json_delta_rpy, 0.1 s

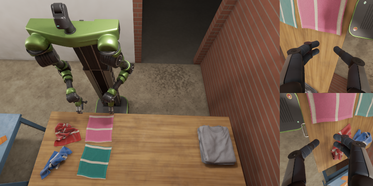R 263 -150 938, 41 1 -91, 91 0 41, 37, tips 0 -27 146, 12 26 146, -12 26 146. L 262 149 937, 43 1 -90, -90 -1 -43, 37, tips 0 28 146, 12 -26 147, -12 -26 147. Base. Camera 757 417 2293, -46 0 -89, -2 100 0

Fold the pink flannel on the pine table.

{"base": {"forward": 2.5, "left": -3.4, "turn_left": 0.0}}
